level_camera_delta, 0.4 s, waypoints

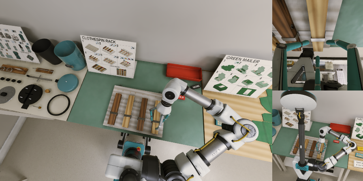R 137 729 41, -13 88 -47, 76 -22 -61, 65, tips 0 -39 200, 34 20 200, -34 20 199. Base. Camera 1633, 0 93 36, 100 1 0

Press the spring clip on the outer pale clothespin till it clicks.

R501506501528499492473t500513500i488493500m513493500 B500500500
